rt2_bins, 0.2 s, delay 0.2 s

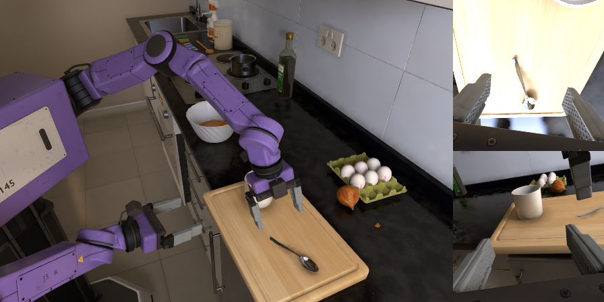R 474 104 103, 52 84 -17, 85 -53 0, 94. L 679 187 113, 26 -3 -97, 70 70 17, 94. Camera 787 -324 671, -34 73 -59, 91 41 -2

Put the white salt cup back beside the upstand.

0 128 128 128 128 128 128 0 119 136 135 146 134 99 0
